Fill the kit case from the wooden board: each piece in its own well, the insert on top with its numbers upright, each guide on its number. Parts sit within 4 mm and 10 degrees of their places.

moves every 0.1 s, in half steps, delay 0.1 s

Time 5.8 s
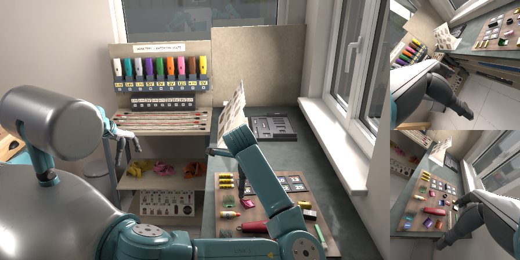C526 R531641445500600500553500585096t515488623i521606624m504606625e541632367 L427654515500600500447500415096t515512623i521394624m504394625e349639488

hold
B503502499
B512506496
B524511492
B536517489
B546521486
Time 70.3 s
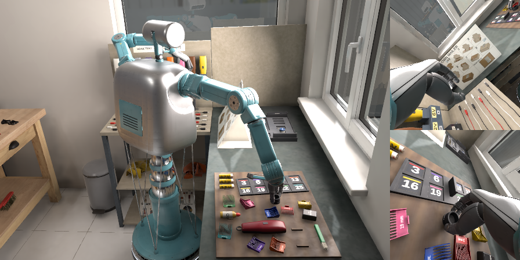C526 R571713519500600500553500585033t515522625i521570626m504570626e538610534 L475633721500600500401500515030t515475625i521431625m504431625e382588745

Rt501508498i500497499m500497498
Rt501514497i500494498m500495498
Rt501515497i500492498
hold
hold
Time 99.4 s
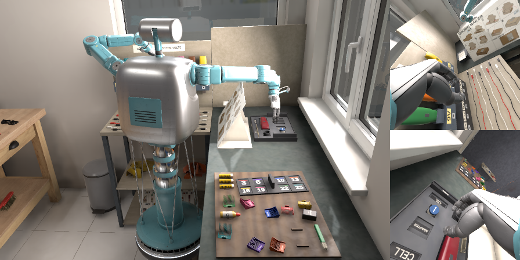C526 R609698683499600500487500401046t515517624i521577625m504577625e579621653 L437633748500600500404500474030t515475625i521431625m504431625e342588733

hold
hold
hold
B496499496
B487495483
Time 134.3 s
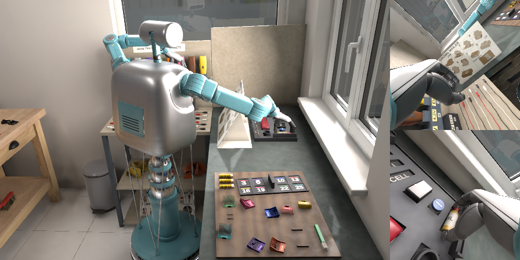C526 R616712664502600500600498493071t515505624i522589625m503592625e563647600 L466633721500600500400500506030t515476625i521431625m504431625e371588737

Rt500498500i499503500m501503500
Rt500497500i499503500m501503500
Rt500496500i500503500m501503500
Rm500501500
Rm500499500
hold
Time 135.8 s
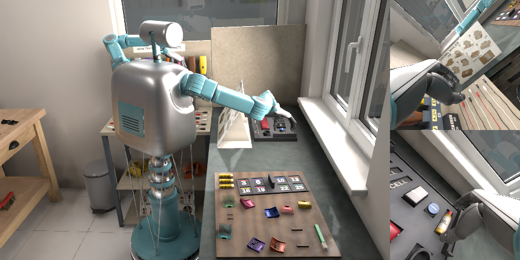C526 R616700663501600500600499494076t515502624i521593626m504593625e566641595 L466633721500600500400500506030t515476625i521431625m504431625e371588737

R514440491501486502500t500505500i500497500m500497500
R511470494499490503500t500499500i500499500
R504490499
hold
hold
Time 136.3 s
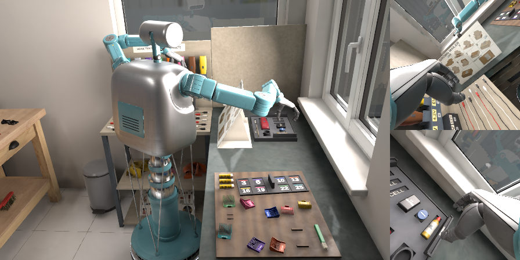C526 R618689662500600500600500502070t515505624i521590625m504590625e567637592 L466633721500600500400500506030t515476625i521431625m504431625e371588737

R500500500
hold
B496500496
B484502485
B469504471
B455507458
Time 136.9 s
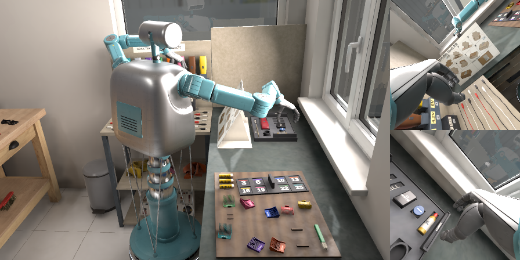C526 R615690650500600499600500498071t515504624i521590626m504590625e561637582 L466633715500600500401500511030t515475625i521431625m504431625e371588735

B448508451
B447508450
R501500502 B453507456
B464505466
B479503480
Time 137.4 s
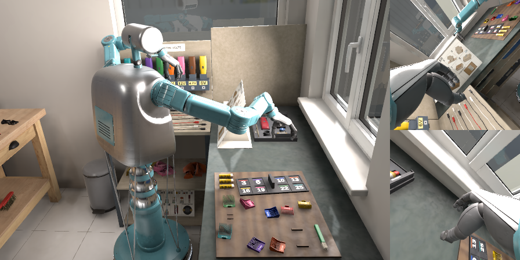C526 R596689602500600500598500481071t515504624i521590625m504590625e532637545 L460632692500600500404500527030t515476625i521431625m504431625e371588728

R504504505500500500500 B491501490
R504504505 B488499486
B473497472
B457496458
B448496450
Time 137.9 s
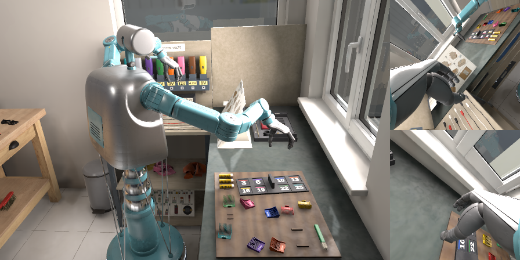C526 R589690584500600500597500474071t515504624i521590626m504590625e523638534 L460633683500600500406500534030t515475625i521431625m504431625e372588725

B446496448
B451497453
B462497463
B477498477
hold
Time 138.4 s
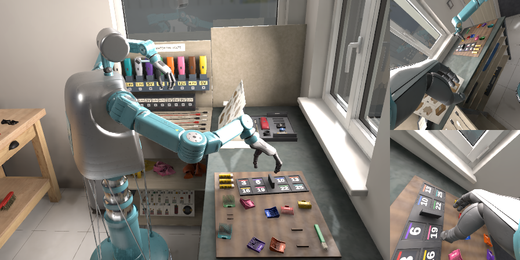C526 R562689536501600500591499458071t515504624i521590626m504590625e486637496 L452632655501600500413500550030t515476625i521431625m504431625e374588713

hold
hold
hold
hold
hold
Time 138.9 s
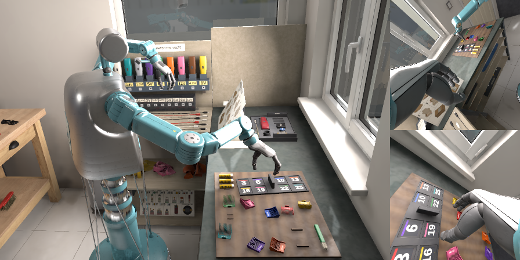C526 R563689536500600500591500458071t515504624i521590626m504590625e486637496 L452632656500600500413500550030t515476625i521431625m504431625e375588713

hold
hold
R493500509499496498500
R480506526496490495500e498494494
R462514543494482494500e499488490
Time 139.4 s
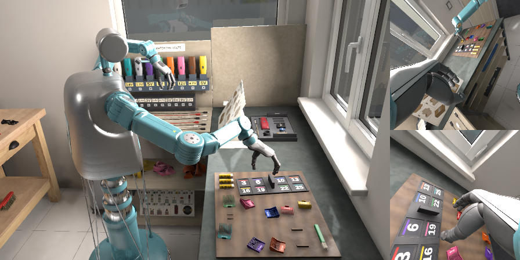C526 R561690539502600499592498461071t515504624i521590626m504590625e486637496 L453632656500600500413500550030t515476625i521431625m504431625e375588713

R441522555495476493500e497484486
R415532560497470497500e493484481
R395540557498468501500e493482481
R383544548501470504500e490486478
R388542536505474507500e491488482
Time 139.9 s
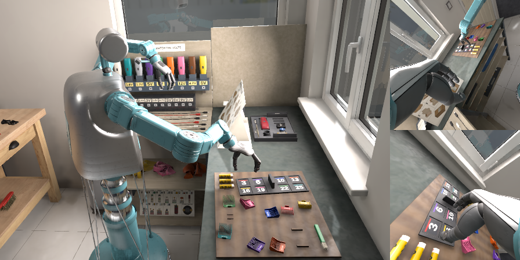C526 R538698553505600497599494485071t515504624i521590626m504590625e485633491 L453633656500600500413500550030t515476625i521431625m504431625e375588713

R403534524506480511500e493488486
R430522512503488509500e495492491
R465512504e499496496
R490504501
hold
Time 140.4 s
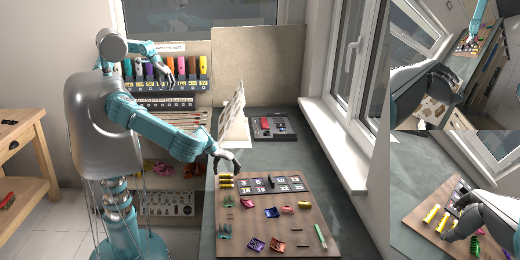C526 R523704556500600500600500495071t515504624i521590626m504590625e484632489 L453633656500600500413500550030t515476625i521431625m504431625e375588713

hold
hold
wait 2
R503500501
hold
hold
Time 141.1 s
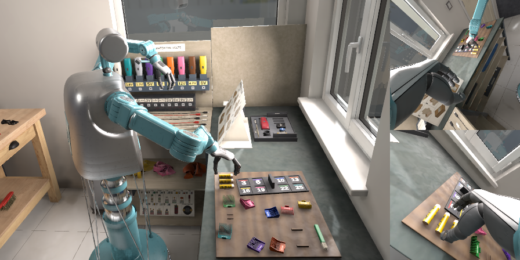C526 R523704557500600500600500495071t515504624i521590626m504590625e484632489 L453633656500600500413500550030t515475625i521431625m504431625e375588713

R500502500
R501514502
R501526504500498500500
R501534502
R500536500
R500534500
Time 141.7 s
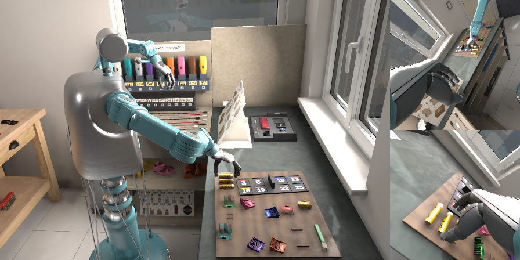C526 R523708557500600500600500496071t515504624i521590626m504590625e484634491 L453633656500600500413500550030t515476625i521431625m504431625e375588713

R500528500
R500516500
R500506500
R497506499501500502500
Rt500503500i500498500m500497500
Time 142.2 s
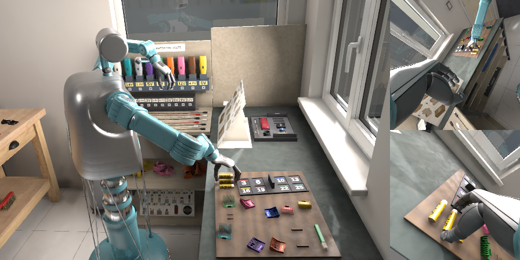C526 R524713557501600500600499496071t515504624i521590625m504590625e484636492 L452632656500600500413500550030t515476625i521431625m504431625e375588713

Rt500505500i500495500m500495500
Rt500505500m500495500
Rt500505500i500495500m500495500
Rt499500500i500494500m500499500
Rt500499500i500495500
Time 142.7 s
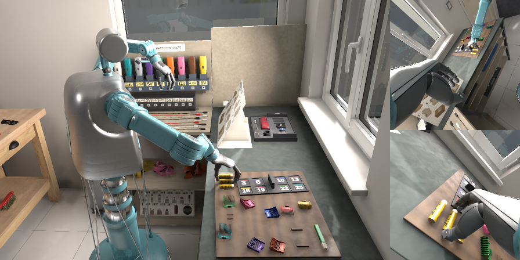C526 R523714557501600500600499496063t515508624i521586625m504585625e484636492 L453633656500600500413500550030t515476625i521431625m504431625e375588713

R500500500t500503500i500499500m500499500
Rt501510500i500497500m500497500
Rt501515499i500494500m500495499
Rt501515499i500492500
Ri500491500m500494499
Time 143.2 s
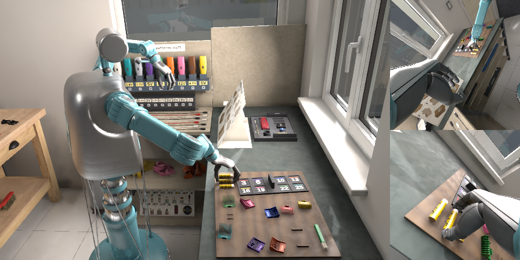C526 R523714557500600500600500496061t515509624i521585625m504585625e484636492 L453633656500600500413500550030t515476625i521431625m504431625e375588713

Rt500514499
hold
hold
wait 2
R500476500
R506448498500502500500
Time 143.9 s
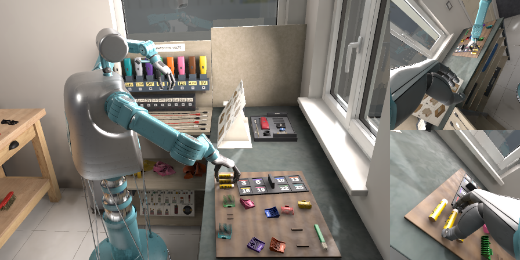C526 R523714557500600500600500496060t515510624i521585625m504585625e484636491 L453633656500600500413500550030t515476625i521431625m504431625e375588713

R522426486500508500500
R542420470500516500500
R568438452500526500500e500464487
R585462440500534500500
R587482428500536500500
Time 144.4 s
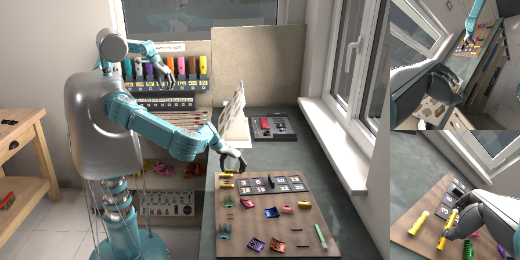C526 R534697549500600500598500482060t515510624i521585625m504585625e484628488 L453632656500600500413500550030t515476625i521431625m504431625e375588713

R582490422500538500500
R575492412499540498500
R566488406499540498500
R558486402499540498500
R553486405500538500500e505490502
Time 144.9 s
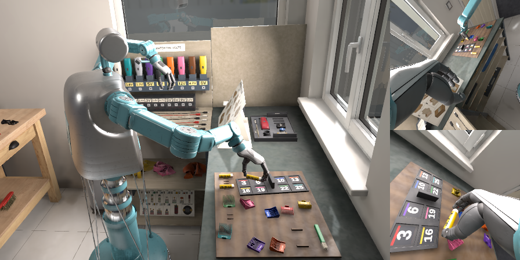C526 R554694527500600501586500449060t515510624i521585625m504585625e484627488 L453633656500600500413500550030t515476625i521431625m504431625e375588713

R542488421500530500500
R530490442499522498500
R514494469497512499500
hold
hold
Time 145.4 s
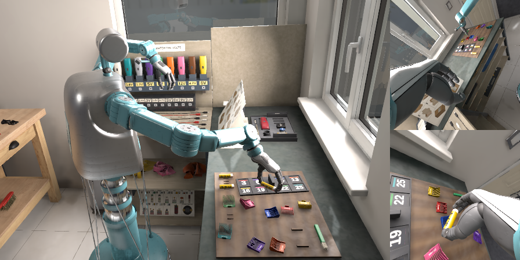C526 R562691512500600500573500432060t515510624i521585625m504585625e485626488 L453632656500600500413500550030t515476625i521431625m504431625e375588713

hold
B504501505
B515504519
B530509536
B541513550
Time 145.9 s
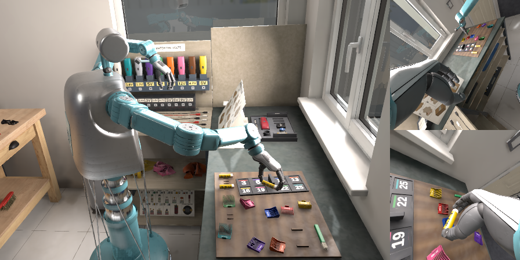C526 R567691521501600500576500435060t515510624i521585625m504585625e494626498 L452632661501600500411500546030t515476625i521431625m504431625e372588716

B546515557
B544514555
B535511544
R499498496 B521507527
B510502512
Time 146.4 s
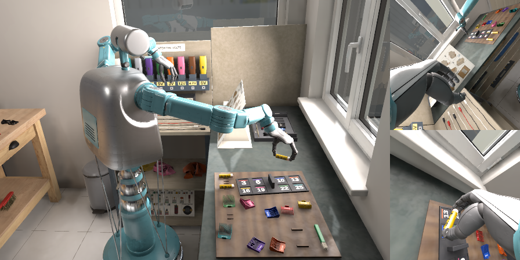C526 R592691573500600500587500450060t515510624i521585625m504585625e522626534 L453633690500600500404500529030t515476625i521431625m504431625e364588727

B511500515
R499500496502500499500 B523501531
B537502548
B545503557
B545503557
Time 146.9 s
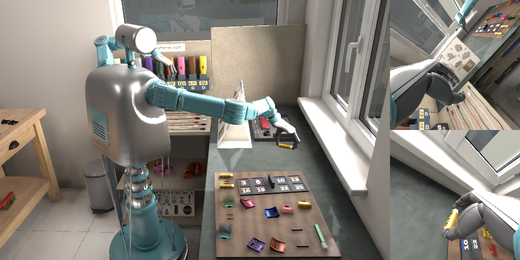C526 R603691603500600501592500460060t515510624i521585625m504585625e541626560 L452633703500600500402500518030t515476625i521431625m504431625e358588731

B538503549
B525501533
B512500515
B510498513
B521496526
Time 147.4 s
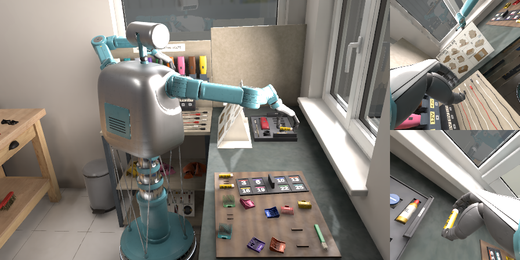C526 R612691640500600500596500473060t515510624i521585625m504585625e555626585 L449633719500600500400500505030t515476625i521431625m504431625e353588733

B536493544
B547492555
B549492558
B542493550
B529494535
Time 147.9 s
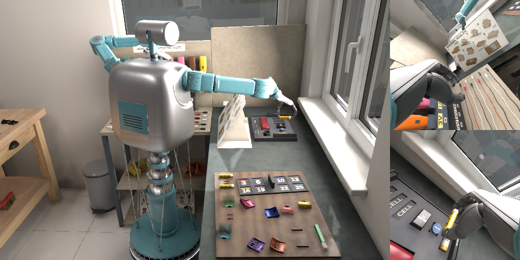C526 R621692688500600500600500491060t515510624i521585625m504585625e575626626 L447633737500600500401500487030t515476625i521431625m504431625e350588734

B513497516
hold
hold
hold
hold
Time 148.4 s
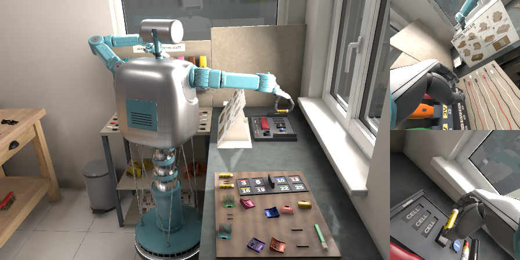C526 R622691700500600501600500495060t515510624i521585625m504585625e577626632 L445632740500600500402500483030t515476625i521431625m504431625e349588734

hold
hold
hold
hold
R495514515
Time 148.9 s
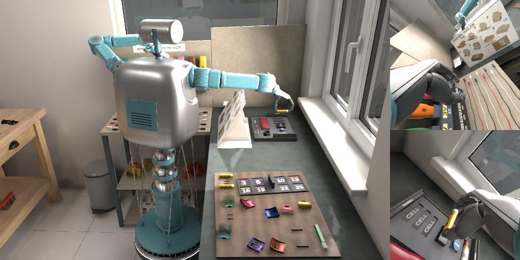C526 R622691700500600501600500495060t515510624i521585625m504585625e577626632 L445633741500600500402500483030t515476625i521431625m504431625e349588734

R489532527
R489562527499502498500
R492580518
R494576508500500500500t501514499i499491499m501494499
R499554503
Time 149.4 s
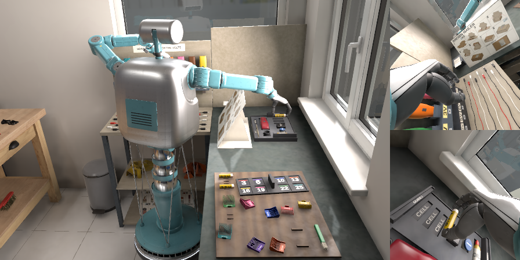C526 R620705705501600500600499494060t515510624i521585625m504585625e575633640 L445633741500600500402500483030t515476625i521431625m504431625e349588734

R500528500
hold
hold
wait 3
R499500498
hold
